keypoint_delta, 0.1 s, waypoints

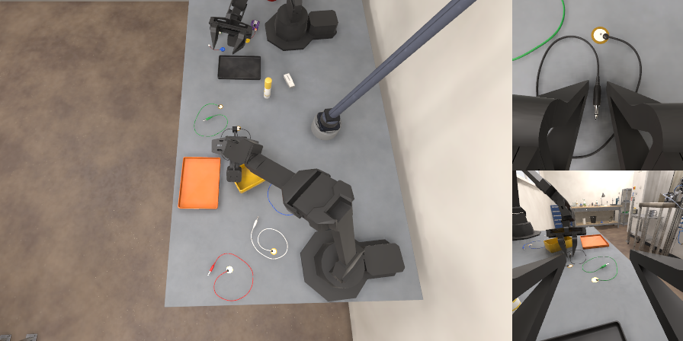R -98 703 670, -24 6 -97, -97 -4 23, 66. L -52 835 378, 1 87 49, 100 0 -3, 18. Camera 847, 2 95 31, 100 -2 0

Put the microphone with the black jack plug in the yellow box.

R500500500500500500500500500 L503500501483500501515500500
